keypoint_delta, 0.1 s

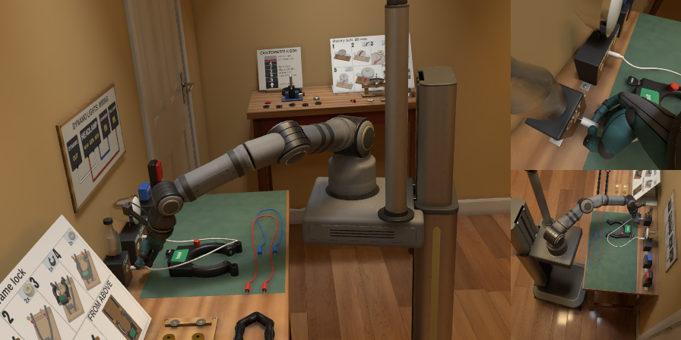R -342 701 1226, -52 75 -42, 9 53 84, 1, tips 15 29 90, 17 46 92, 6 37 54. Base. Camera 738, -3 35 94, 100 8 0

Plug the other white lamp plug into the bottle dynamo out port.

R490498499502505505501500498t502516491i502484489m500500498 B500500500
